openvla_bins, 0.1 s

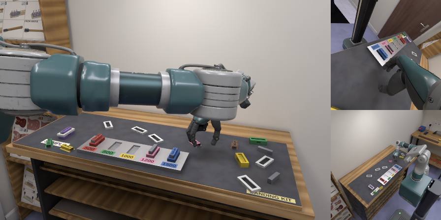R 130 107 822, -1 93 36, -100 0 -4, 47, tips 15 16 124, 24 78 126, 7 78 126, -10 40 66, -21 39 59. Base. Camera 456, 1 -93 -36

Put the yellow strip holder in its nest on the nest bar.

128 128 128 128 128 128 126 128 128 128 128 128 128 128 128 128 128 128 128 128 128 128 128 114 128
